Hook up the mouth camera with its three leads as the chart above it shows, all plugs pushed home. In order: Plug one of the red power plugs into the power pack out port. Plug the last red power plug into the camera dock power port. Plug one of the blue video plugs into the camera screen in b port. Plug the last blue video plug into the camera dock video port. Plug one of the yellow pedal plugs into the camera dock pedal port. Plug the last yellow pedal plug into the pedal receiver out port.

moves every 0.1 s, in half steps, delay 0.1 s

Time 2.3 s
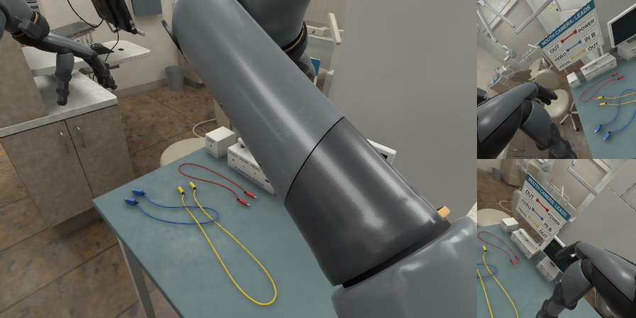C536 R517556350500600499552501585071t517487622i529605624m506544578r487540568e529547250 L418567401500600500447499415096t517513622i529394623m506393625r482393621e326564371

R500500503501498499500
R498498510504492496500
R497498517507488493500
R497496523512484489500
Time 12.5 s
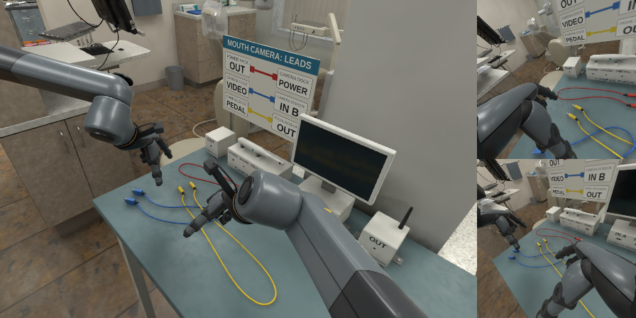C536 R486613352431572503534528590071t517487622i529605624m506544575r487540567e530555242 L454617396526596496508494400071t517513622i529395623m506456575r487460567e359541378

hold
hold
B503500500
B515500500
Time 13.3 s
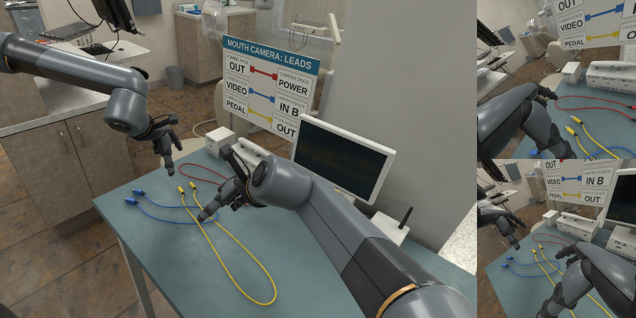C536 R493612364431572504534528590071t517487622i529605624m506544575r487540567e537555252 L461617408526597497508494400071t517513622i529395623m506456575r487460567e365540388

B538500501
B524500500
B508500497
B500500485
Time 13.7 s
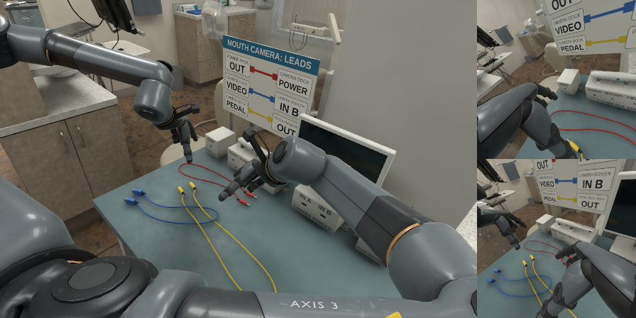C536 R501613377431572503533528590071t517487622i529605624m506544575r487540567e545555266 L469618421525597496508494401071t517513622i529395623m506456575r487460567e374541402

B499500468
L503498497 B500500450
R508502500 B500500439
B500500437
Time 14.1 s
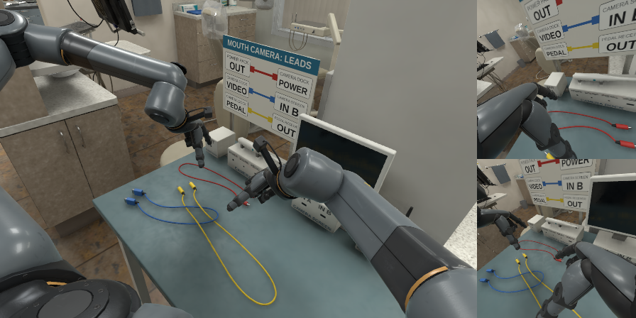C536 R507612368432573509541528587071t517487622i529605624m506544575r487540567e543555255 L479617415526596494500494400071t517513622i529395623m506456575r487460567e384541405

B500500442
B500500453
B500500469
B500500488
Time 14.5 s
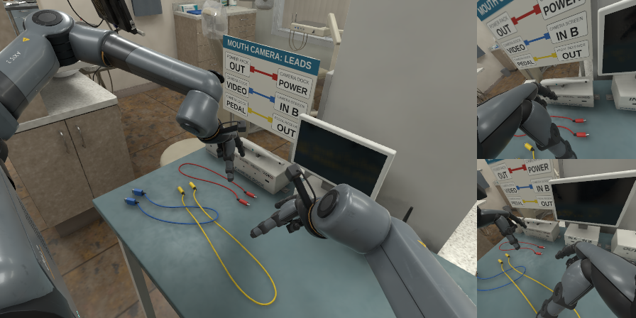C536 R522612349434572522557528578071t517487622i529605624m506544575r487540567e535555233 L503617400524597490481494402071t517513622i529395623m506456575r487460567e406541409

R499502506 L497502505
hold
hold
hold
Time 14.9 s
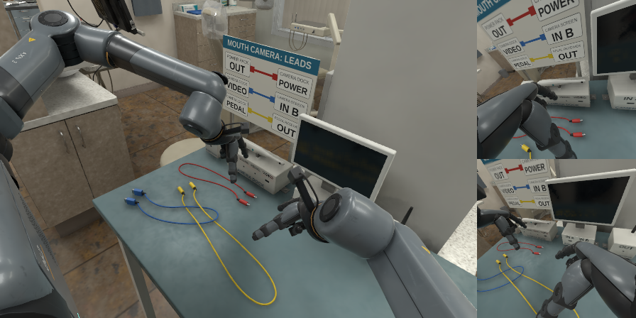C536 R522613349435572523557528577071t517487622i529605624m506544575r487540567e534555231 L504617400524597489480494402071t517513622i529395623m506456575r487460567e408540409

hold
R500500500
hold
L500500500
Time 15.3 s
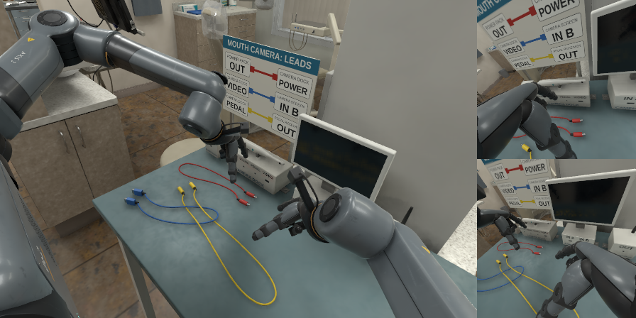C536 R522613349435572523557528577071t517487622i529605624m506544575r487540567e535555231 L504617400524597490480494402071t517513622i529395623m506456575r487460567e408541409

hold
E502502
E519515
E546537
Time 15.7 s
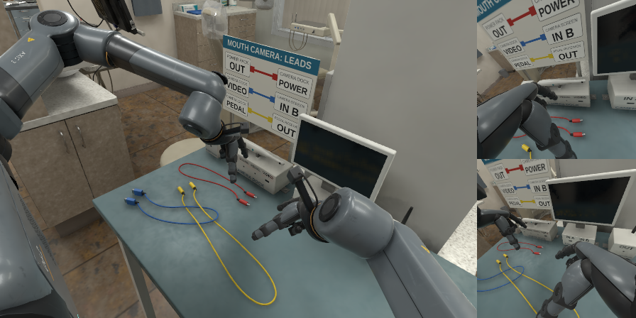C536 R522613349435572523557528577071t517487622i529605624m506544575r487540567e535555231 L504617400524597490480494402071t517513622i529395623m506456575r487460567e408541409

E572558
E581565
E567554
hold
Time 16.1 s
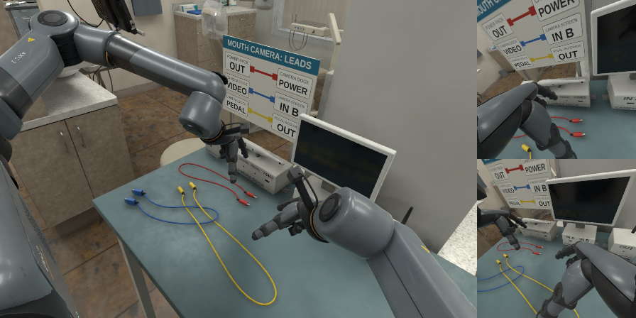C536 R522613349435572523557528577071t517487622i529605624m506544575r487540567e535555231 L504617400524597490480494402071t517513622i529395623m506456575r487460567e408541409

hold
hold
hold
hold
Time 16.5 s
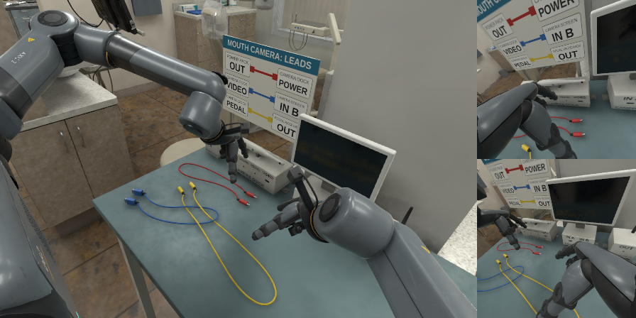C536 R522613349435572523557528577071t517487622i529605624m506544575r487540567e534555231 L504617400524597490480494402071t517513622i529395623m506456575r487460567e408541409

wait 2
L498528501t500495501i499510501
L497558502500502500500t500490502i499516501
L497580502500504500500t500490501i499515497
L498584501500504500500t500489500i499513490
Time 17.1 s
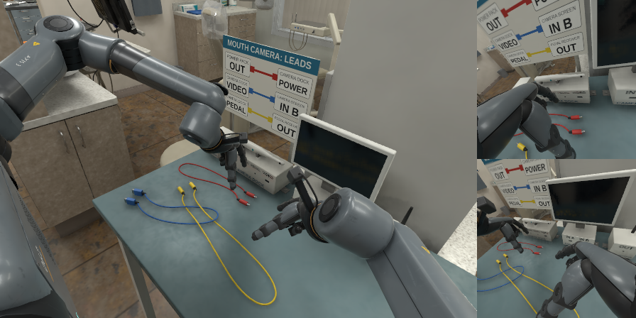C536 R522613349435572523557528577071t517487622i529605624m506544575r487540567e534555231 L504625400524597489479494402057t517506623i528408625m506456575r487460567e409543410

L496574501t500489494i499513485
L497556500t500487488i499511488
L497530500500500500500t500488485i499510494
L499510498t500489489i499510499
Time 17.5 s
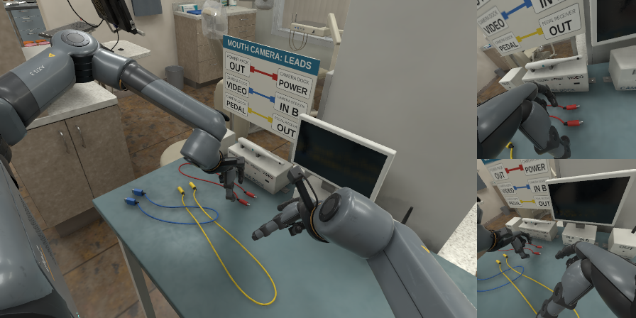C536 R522613349435572523557528577071t517487622i529605624m506544575r487540567e534555231 L503640400523597489478494403033t517490616i527424610m506456575r487460567e413550411

L500500500t500489495i499510500
Lt500490498i500505500
Lt500491499
Lt500499499i500504498m500500499r500500499
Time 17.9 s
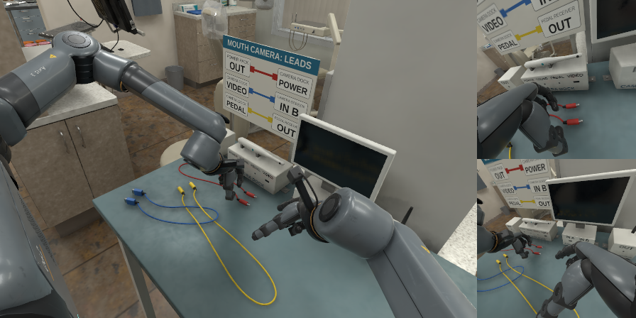C536 R522613349435572523557528577071t517487622i529605624m506544575r487540567e534555231 L503641400523597489478494403016t517477608i526434609m506456575r487460567e413551411

Lt500503500i500502500r500500499
L498498501t500499500i500501500r500500501
Lr500500501
Lt500496500
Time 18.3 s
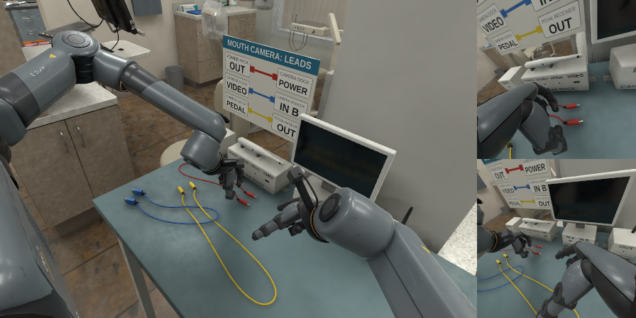C536 R522613349435572523557528577071t517487622i529605624m506544575r487540567e534555231 L503640401523597489478494403014t517476608i526436609m506456574r487460567e413551411

Lt500498499i500503499r500500499
Lt501493498i500508497m500500497r500500497
L510508497t500499500i500501500m500501500r500500499
L524524492t499500501i500497501m500500501r500500501
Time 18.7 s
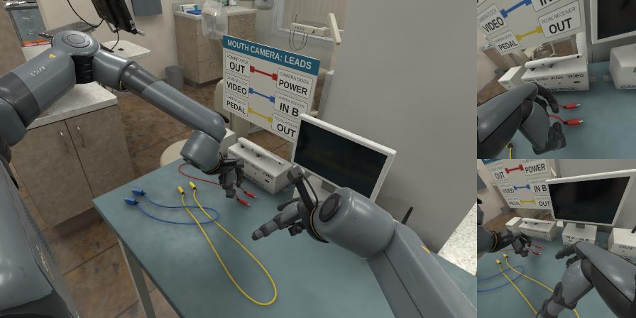C536 R522613349435572523557528577071t517487622i529605624m506544575r487540567e534555231 L503640401523597489478494403008t518472607i525439608m506456574r487460566e413551411

L528538491t499502501m500500502
L518542494
L506536498
L500526500
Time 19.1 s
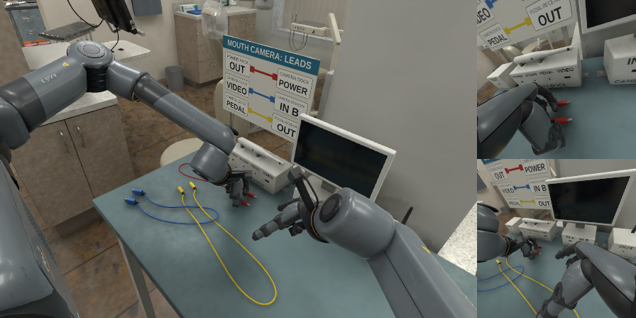C536 R522613349435572523557528577071t517487622i529605624m506544575r487540567e534555231 L508649399523597489478494403009t517472607i526436609m506456575r487460567e419555410

L497516500
L497516500
Li500498501
Li500498502
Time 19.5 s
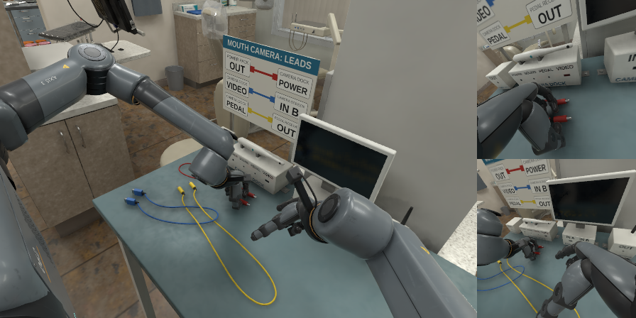C536 R522612348435572523557527577071t517487622i529605624m506544575r487540567e534555231 L508650399524596490478495403009t517472607i525437608m506456575r487460567e420557410

Li500497502
Li500498502
Lt501496499i500502500m500500499r500500499
Lt501490497i499507498m500500497r500500497
